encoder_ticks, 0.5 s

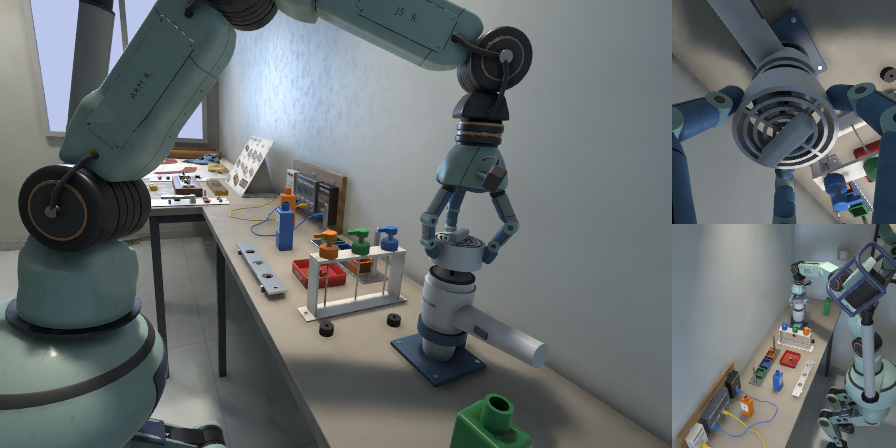R joints 30 18 83 6 70 -149, 447 -249 193, 0 -1 -100, -47 88 -1, 69, tips 0 -42 146, 37 22 146, -36 22 146. Torso joints 167. Base. Camera 61 -588 351, 44 85 -28, 89 -44 8
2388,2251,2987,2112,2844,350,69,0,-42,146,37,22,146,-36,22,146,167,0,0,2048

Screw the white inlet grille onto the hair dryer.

2387,2256,3008,2112,2818,349,54,0,-2,129,-9,-7,118,9,-7,118,167,0,0,2048
